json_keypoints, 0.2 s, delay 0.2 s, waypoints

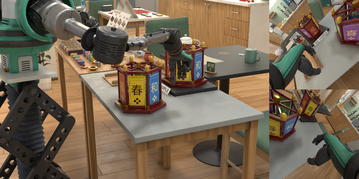R 496 -327 952, 0 0 -100, 91 42 0, 60, tips 15 9 124, 24 84 126, 7 85 125, -10 40 66, -21 39 60. L 495 228 964, -1 0 -100, -90 44 1, 60, tips 15 -10 125, 24 -84 125, 7 -84 125, -10 -40 66, -21 -39 59. Base. Camera -449 -1445 1398, 52 79 -32, 83 -56 -3
{"right": {"points": [496.7, -327.6, 1072.1, 460.1, -344.2, 952.1, 532.8, -310.3, 952.0], "thumb": [14.9, 9.1, 124.4], "index": [23.8, 84.0, 125.8], "middle": [6.5, 84.7, 125.4], "ring": [-9.5, 40.2, 65.7], "little": [-21.0, 39.1, 59.8]}, "left": {"points": [496.4, 228.2, 1084.1, 459.5, 245.6, 964.5, 531.0, 210.7, 963.8], "thumb": [15.2, -9.6, 124.7], "index": [23.6, -83.9, 125.2], "middle": [6.6, -84.5, 125.1], "ring": [-9.6, -40.0, 66.0], "little": [-21.3, -39.5, 59.5]}, "base": [0.0, 0.0, 0.000]}

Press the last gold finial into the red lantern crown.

{"right": {"points": [496.8, -327.9, 1072.1, 460.1, -344.3, 952.3, 532.3, -310.7, 952.0], "thumb": [14.8, 9.4, 124.0], "index": [24.4, 83.5, 125.5], "middle": [6.6, 84.3, 125.7], "ring": [-9.6, 39.5, 65.0], "little": [-21.3, 39.6, 59.3]}, "left": {"points": [501.6, 248.3, 1065.5, 464.7, 266.2, 946.0, 536.2, 232.1, 945.1], "index": [23.6, -84.0, 125.2], "middle": [6.5, -84.5, 125.0], "ring": [-9.6, -40.0, 65.7], "little": [-21.2, -39.5, 59.6]}, "base": [0.1, -0.3, 0.001]}
